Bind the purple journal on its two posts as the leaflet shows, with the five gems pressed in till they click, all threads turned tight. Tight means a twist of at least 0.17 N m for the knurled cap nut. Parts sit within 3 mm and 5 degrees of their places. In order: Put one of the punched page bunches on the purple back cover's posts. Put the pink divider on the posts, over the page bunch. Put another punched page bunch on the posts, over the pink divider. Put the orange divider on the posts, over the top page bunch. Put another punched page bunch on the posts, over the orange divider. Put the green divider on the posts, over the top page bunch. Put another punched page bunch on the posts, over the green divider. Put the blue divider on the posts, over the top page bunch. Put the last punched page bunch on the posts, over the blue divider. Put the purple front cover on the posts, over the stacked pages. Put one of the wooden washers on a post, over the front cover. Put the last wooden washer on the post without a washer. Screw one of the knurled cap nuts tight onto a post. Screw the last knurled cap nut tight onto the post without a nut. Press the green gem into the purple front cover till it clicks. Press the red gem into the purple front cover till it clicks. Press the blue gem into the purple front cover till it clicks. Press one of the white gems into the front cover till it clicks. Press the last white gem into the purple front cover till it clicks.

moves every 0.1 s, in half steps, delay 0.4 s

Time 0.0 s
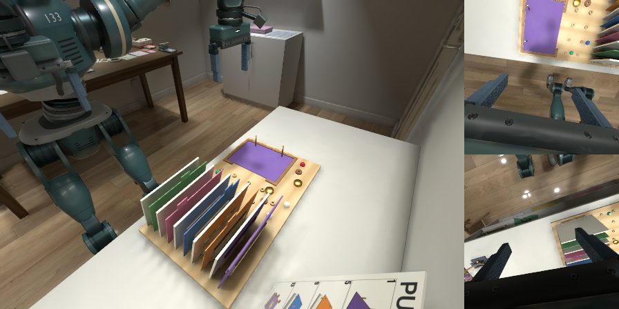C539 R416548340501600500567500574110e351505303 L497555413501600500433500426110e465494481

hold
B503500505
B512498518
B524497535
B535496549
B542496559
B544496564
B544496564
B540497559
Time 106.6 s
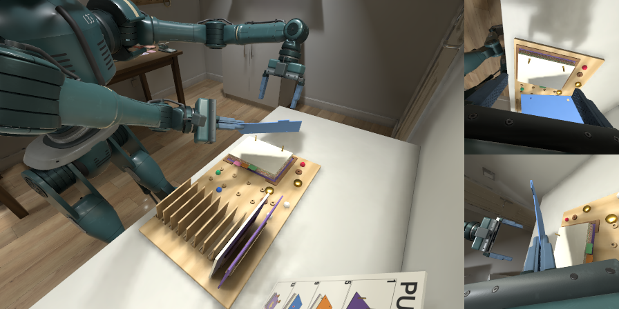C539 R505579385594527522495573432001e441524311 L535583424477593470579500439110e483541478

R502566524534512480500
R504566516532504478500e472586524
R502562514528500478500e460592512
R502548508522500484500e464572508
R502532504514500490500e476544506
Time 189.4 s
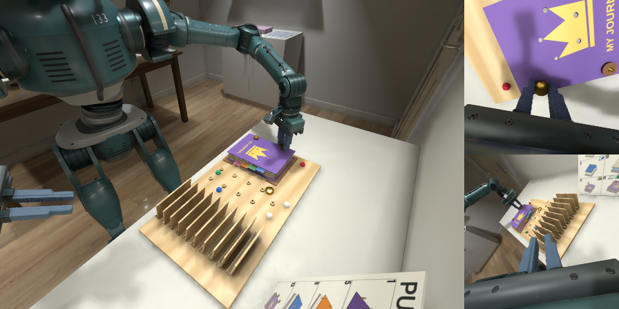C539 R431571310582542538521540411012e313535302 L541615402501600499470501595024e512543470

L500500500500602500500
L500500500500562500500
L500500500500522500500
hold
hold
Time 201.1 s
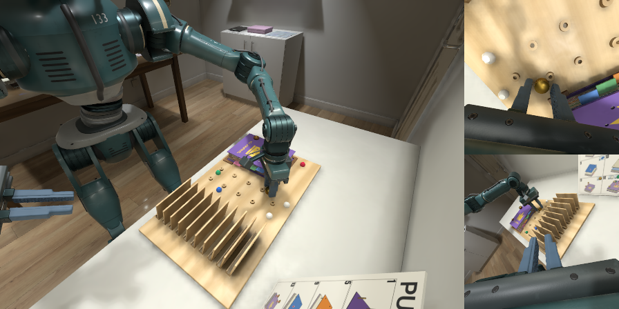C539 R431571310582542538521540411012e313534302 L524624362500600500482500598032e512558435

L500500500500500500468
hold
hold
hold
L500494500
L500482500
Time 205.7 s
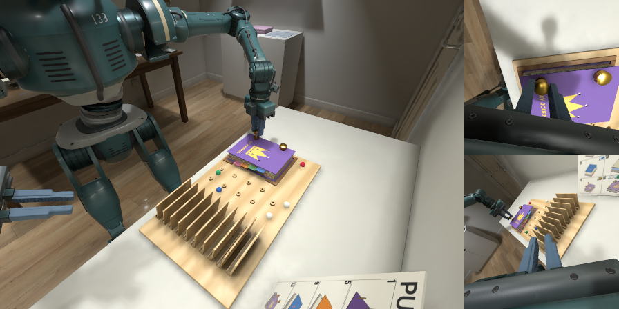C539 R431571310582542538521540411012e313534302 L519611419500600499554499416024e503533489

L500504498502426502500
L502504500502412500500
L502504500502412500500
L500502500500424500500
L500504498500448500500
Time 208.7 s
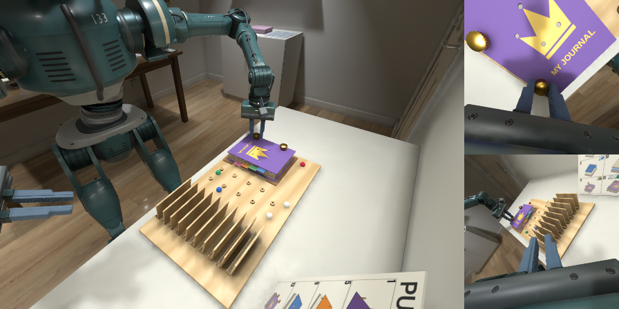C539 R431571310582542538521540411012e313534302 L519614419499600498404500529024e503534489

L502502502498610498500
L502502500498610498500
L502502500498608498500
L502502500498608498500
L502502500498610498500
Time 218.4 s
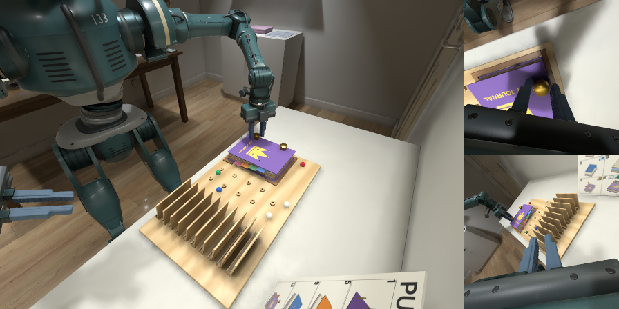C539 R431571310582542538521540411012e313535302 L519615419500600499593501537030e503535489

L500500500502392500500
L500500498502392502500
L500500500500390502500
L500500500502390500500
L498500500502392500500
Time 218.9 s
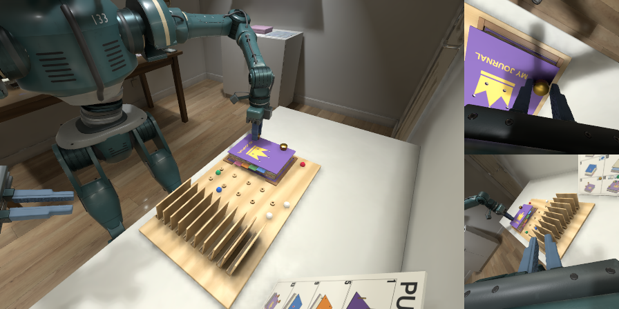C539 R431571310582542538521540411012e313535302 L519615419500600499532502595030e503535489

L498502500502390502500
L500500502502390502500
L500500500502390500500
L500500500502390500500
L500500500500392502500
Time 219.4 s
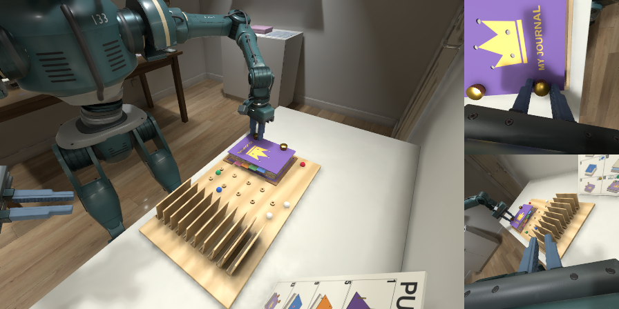C539 R431571310582542538521540411012e313535302 L519615419499600498434501575030e503535489

L500500500500390502500
L500500500502390500500
L500500498502392500500
L500500498502392502500
L500500500502390502500
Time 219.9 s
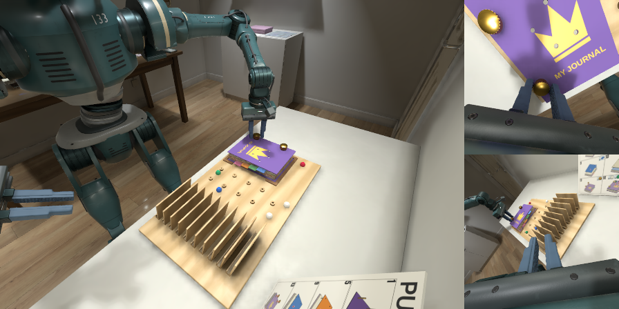C539 R431571310582542538521540411012e313535302 L519615419499600498402499481030e503535489

L500500500502390500500
L500500500500392500500
L500500500500392500500
L500500500502390502500
L500500500502390502500
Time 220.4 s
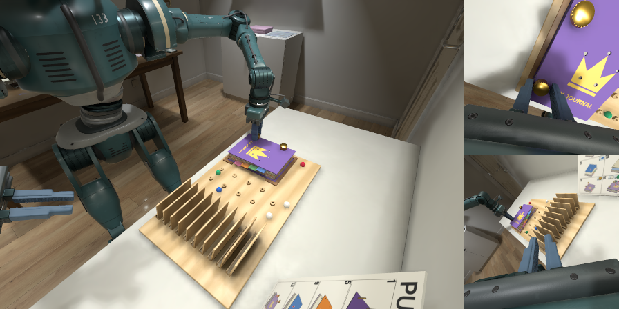C539 R431571310582542538521540411012e313535302 L519615419499600499468499405030e503536489

L500500500500392500500
L500500500500390500500
L500500500502390502500
L502500500502398502500
L502500500500438500500
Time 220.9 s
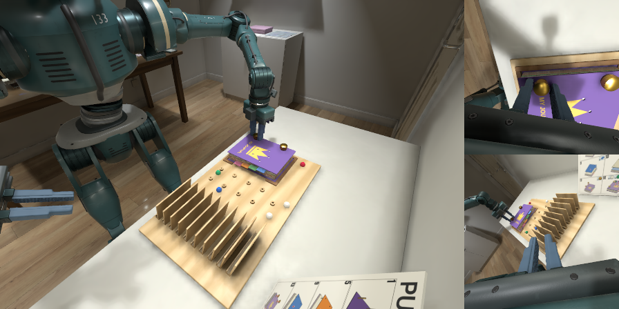C539 R431571310582542538521540411012e313535302 L519615419499600499566500425030e503536489

L500500500500480500500
hold
L500500500500500500500
hold
L500500500500500500470
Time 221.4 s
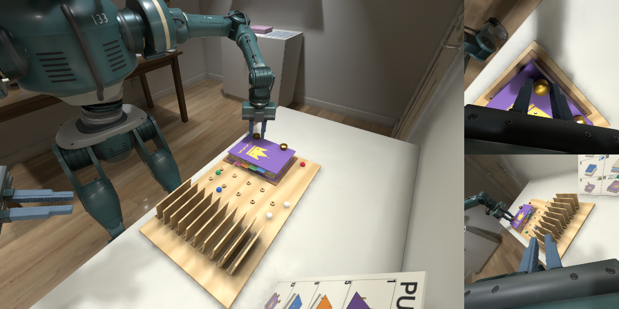C539 R431571310582542538521540411012e313535302 L519615419499600498600501495030e503536489

hold
hold
hold
L500500500500508498500
L500500500500546498500
L500500500500588500500
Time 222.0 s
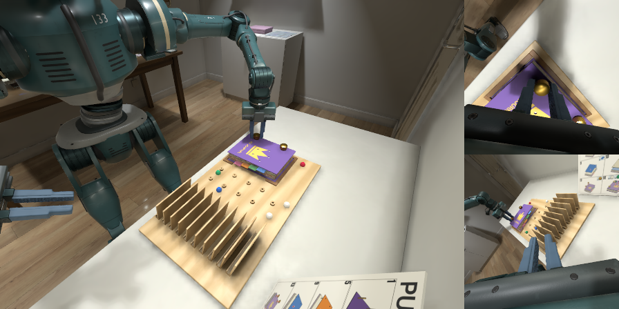C539 R431571310582542538521540411012e313535302 L519615419499600498600501495024e503536489

L500500500498606500500
L500500500498608498500
L500500500498608498500
L500500500498610498500
L500500500498610500500
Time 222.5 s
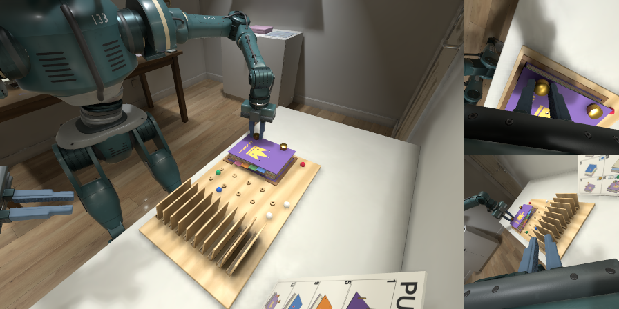C539 R431571310582542538521540411012e313535302 L519615419499600499588500452024e503536489

L500500500498608500500
L500500500496610500500
L500500500496610500500
L500500500498608500500
L500500500498610500500
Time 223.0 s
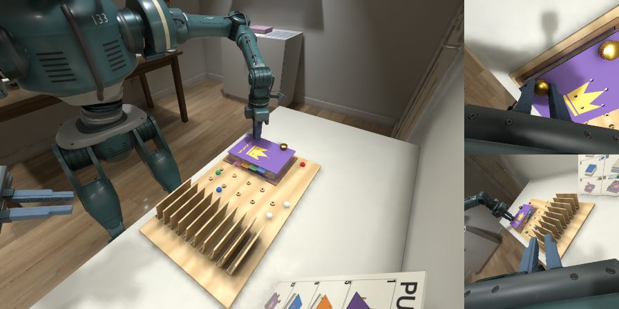C539 R431571310582542538521540411012e313535302 L519615419499600499503499400024e503536489

L500500500496610500500
L500500500496610500500
L500500500498608500500e504492498
L500500500498608498500
L500500500498610498500
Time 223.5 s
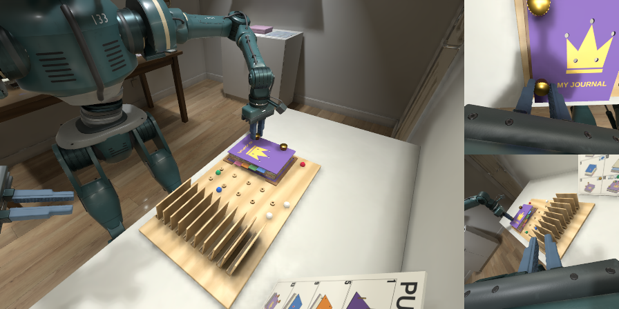C539 R431571310582542538521540411012e313535302 L519615419499600499415499448024e503536489

L500500500498610498500
L500500500498608498500
L500500500498608498500
L500500500498610498500
L500500500498610498500
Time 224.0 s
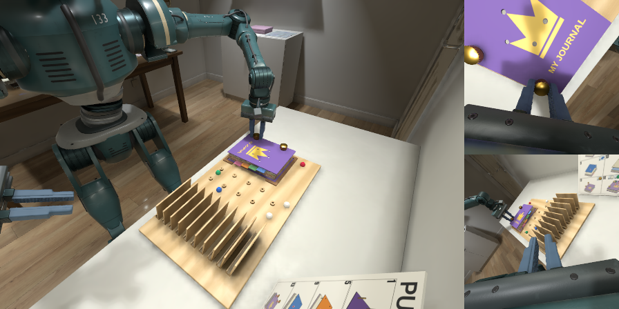C539 R431571310582542538521540411012e313535302 L519615419499600498412500547024e503535489

L500500500498608498500
L500500500498610500500
L500500500496610500500
L500500500496608500500
L500500500498608500500
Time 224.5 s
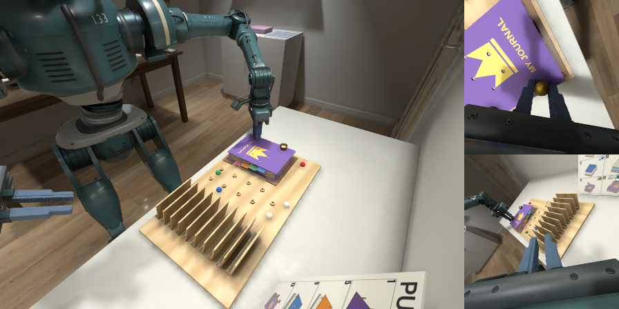C539 R431571310582542538521540411012e313535302 L519615419499600499496501600024e503535489

L500500500498602500500
L500500500498562500500
L500500500498522500500
hold
hold
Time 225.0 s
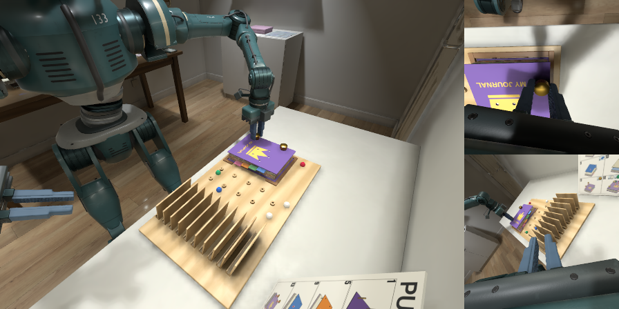C539 R431571310582542538521540411012e313535302 L519615419499600499584501554024e503535489

L500500500500500500510
L500500500500500500506
hold
hold
L500500500500492500500
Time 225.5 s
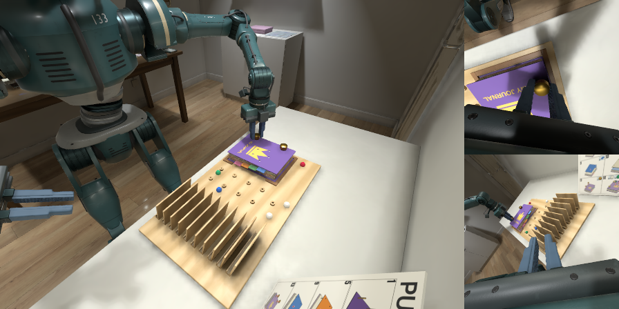C539 R431571310582542538521540411012e313535302 L519615419500600498593501537024e503535489

L500500500500452500500
L500500500500412502500
L500500500502394502500
L500500500502390500500
L500500500502392500500
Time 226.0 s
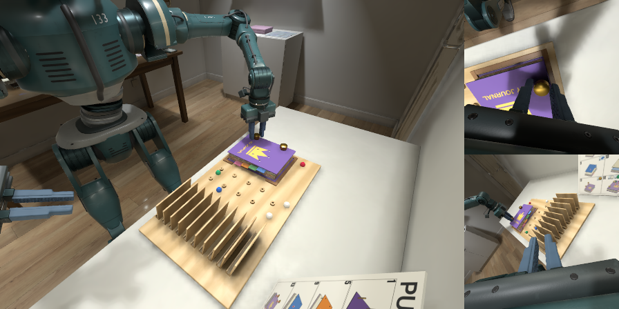C539 R431571310582542538521540411012e313535302 L519615419500600498590501544030e503535489

L500500500502392502500
L500500500500392502500
L500500500502390500500
L500500500502390500500
L500500500502390502500
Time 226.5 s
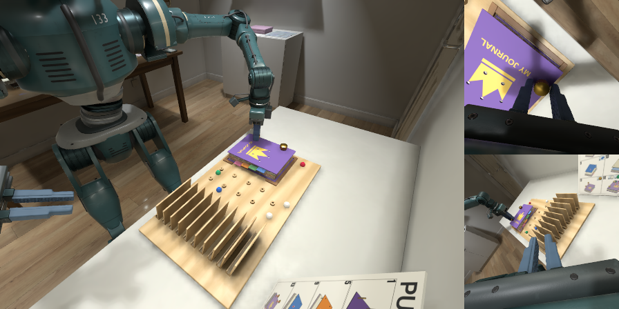C539 R431571310582542538521540411012e313535302 L519615419499600499511501599030e503535489

L500500502502392502500
L498500500502390500500
L500500500502390500500
L500500500500392500500
L500500500500392500500
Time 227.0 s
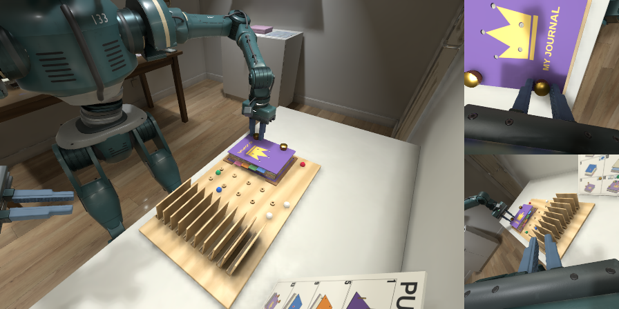C539 R431571310582542538521540411012e313535302 L519615419499600499419500559030e503535489

L500500500502392502500
L498500500502390502500
L500500500502390502500
L500500498500390500500
L500500498500390500500
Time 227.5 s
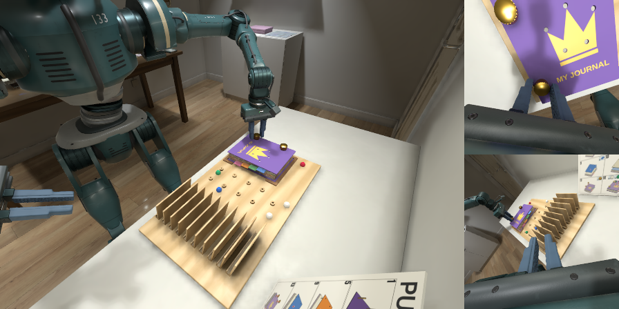C539 R431571310582542538521540411012e313535302 L519615419500600498408499460030e503535489

L500500500502392502500
L500500500502390502500
L500500500502390500500
L500500500500392500500
L500500500500392500500
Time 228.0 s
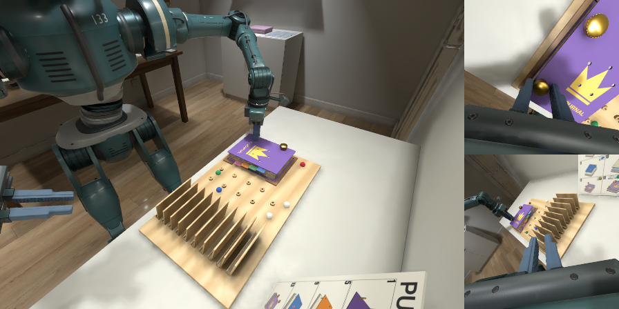C539 R431571310582542538521540411012e313535302 L519615419500600498489498401030e503536489

L500500500502390502500
L500500500502390502500
L502500500502398500500
L502500500500438500500
L500500500500480500500
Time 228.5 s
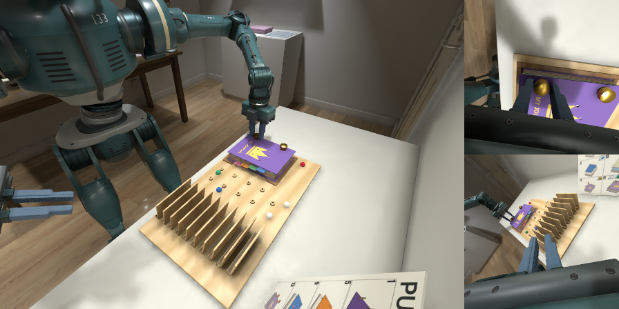C539 R431571310582542538521540411012e313535302 L519615419500600498580499441030e503536489

L500500500500496500500
hold
L500500500500500500470
hold
hold
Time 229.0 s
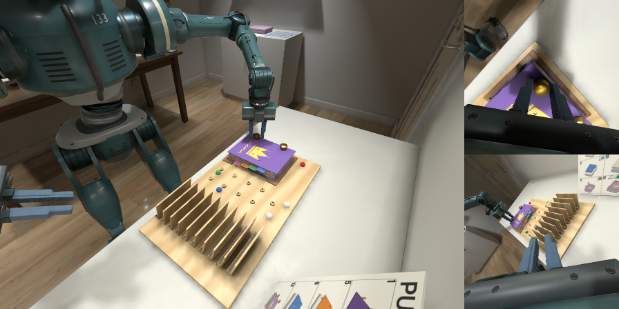C539 R431571310582542538521540411012e313535302 L519615419499600499600501496030e503536489

hold
L500500500500508500500
L500500500498548500500
L500500500498588498500
L500500500498606498500
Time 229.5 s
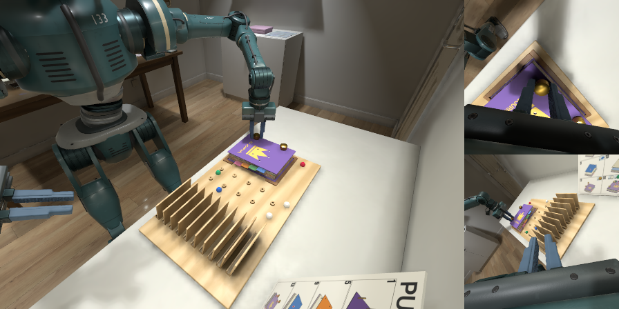C539 R431571310582542538521540411012e313535302 L519615419499600499600501496024e503536489

L500500500498608498500
L500500500498610498500
L500500500498610498500
L500500500498610498500
L500500500498608498500
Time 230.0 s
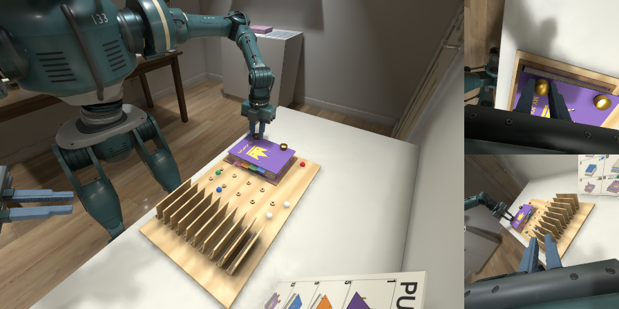C539 R431571310582542538521540411012e313535302 L519615419499600498576500435024e503536489

L500500500498608500500
L500500500498610500500
L500500500496610500500
L500500498496610500500
L500500500498610500500
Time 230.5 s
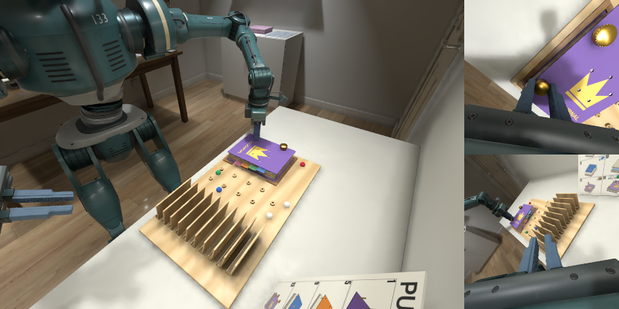C539 R431571310582542538521540411012e313535302 L519615419500600499483499402024e503536489

L500500500498608500500
L500500500498610500500
L500500500498610500500
L500500500498610500500
L500500500498610500500
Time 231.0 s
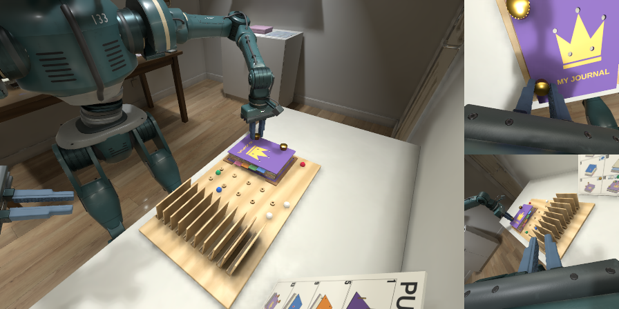C539 R431571310582542538521540411012e313535302 L519615419499600499406499466024e503536489

L500500500498608500500
L500500500498608498500
L500500500498610498500
L500500500498610498500
L500500500496610500500
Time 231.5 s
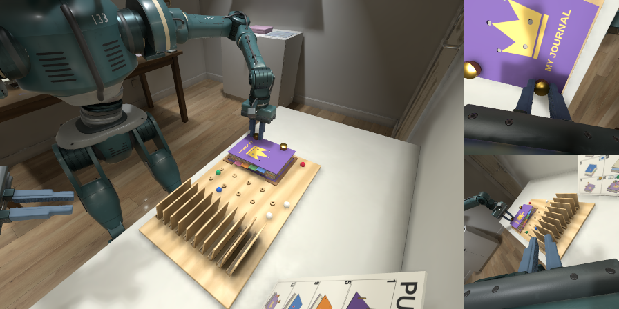C539 R431571310582542538521540411012e313535302 L519615419499600499424500565024e503536489

L500500500496610500500
L500500500498610498500
L500500500498610498500
L500500500498608500500
L500500500498602500500
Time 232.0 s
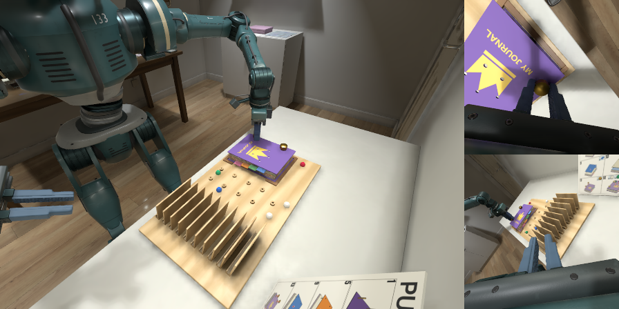C539 R431571310582542538521540411012e313535302 L519615419499600499517501598024e503536489

L500500500498564500500
hold
hold
hold
L500500500500500502510
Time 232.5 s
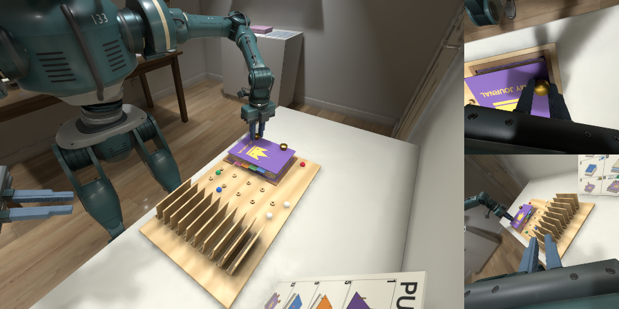C539 R431571310582542538521540411012e313535302 L519615419500600499591501541024e503536489

L500500500500500502506
L500500500498500500500
hold
L500500500500474500500
L500500500502430502500
L500500500502402502500
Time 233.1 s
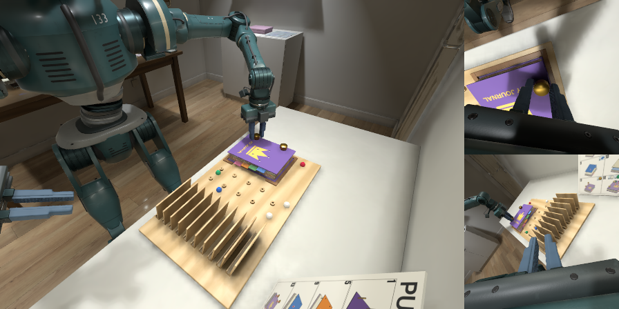C539 R431571310582542538521540411012e313535302 L519615419499600499593501537031e503536489

L500500500502394500500
L500500500502390500500
L500500500500390500500
L500500500500390500500
L500500500502390502500
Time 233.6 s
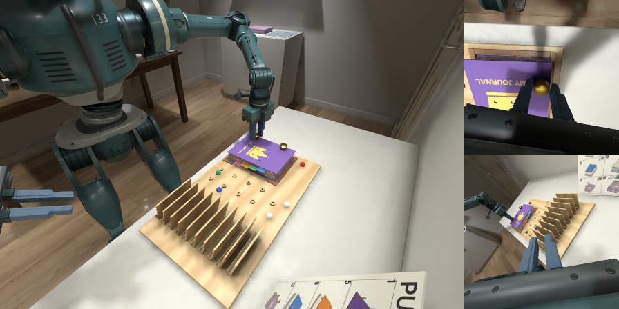C539 R431571310582542538521540411012e313535302 L519615419499600499568502574030e503536489

L500500500502390502500
L500500500502390502500
L500500500502392500500
L500500500502392500500
L498500500500390500500
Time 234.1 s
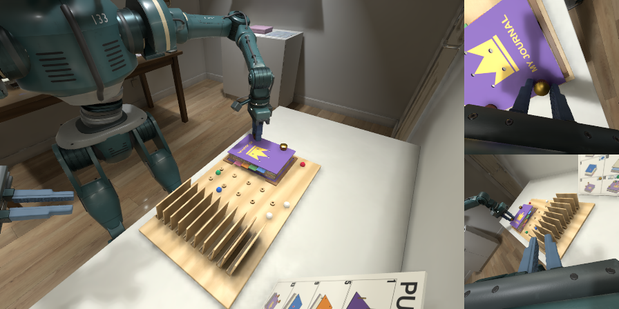C539 R431571310582542538521540411012e313535302 L519615419499600498470501595030e503536489

L498500500500390502500
L500500500502392502500
L500500500502392502500
L500500500502390500500
L500500500502390500500
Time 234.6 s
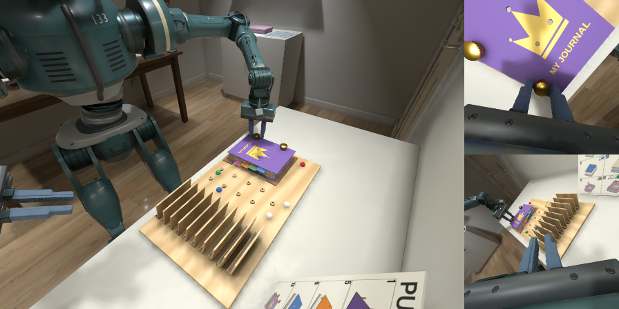C539 R431571310582542538521540411012e313535302 L519615419500600498402500522030e502536489

L500500498500390502500
L500500498500390502500
L500500500502390500500
L500500500502392500500e502494500
L500500500500392502500
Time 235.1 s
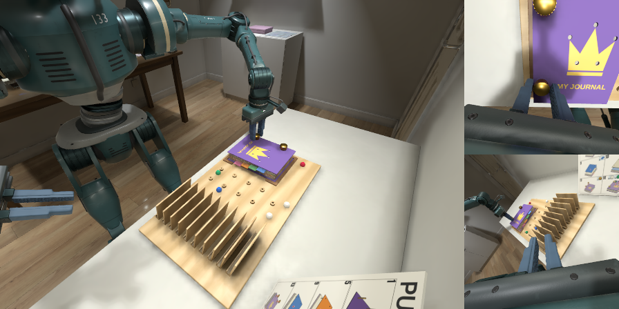C539 R431571310582542538521540411012e313535302 L519615419500600499432499427030e502537489

L502498500500390502500
L500500502502390502500
L500500500502390500500
L500500500502392500500
L500500500502390500500
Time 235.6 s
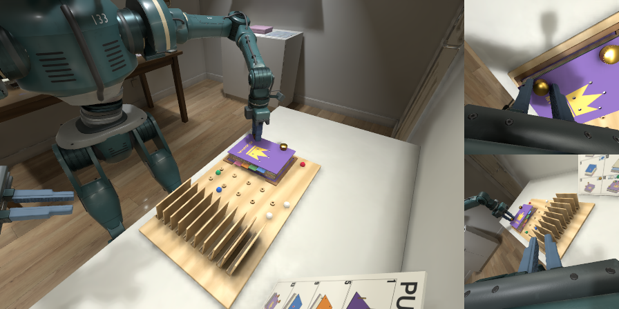C539 R431571310582542538521540411012e313535302 L519615419499600498529498404030e503536489

L500500500502416502500
L500500500500460500500
hold
L500500500500500500500
hold
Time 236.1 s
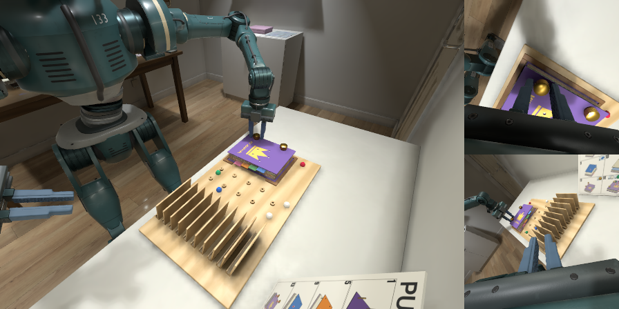C539 R431571310582542538521540411012e313535302 L519615419500600499598500478030e503536489

L500500498500502500470
hold
L500500500500500500500
hold
L500500500500524500500
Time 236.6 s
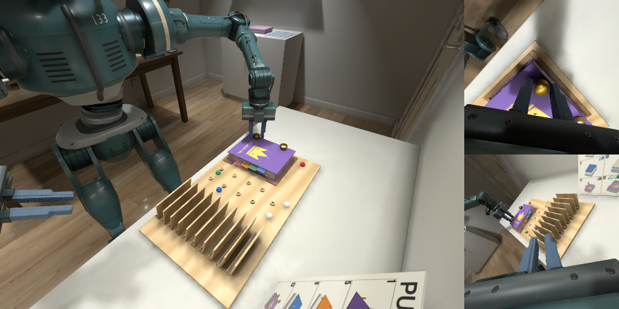C539 R431571310582542538521540411012e313535302 L519615419499600499600501496030e503536489

L500500500498568500500
L500500500498598500500
L500500500498606498500
L500500500498606498500
L500500500498606498500
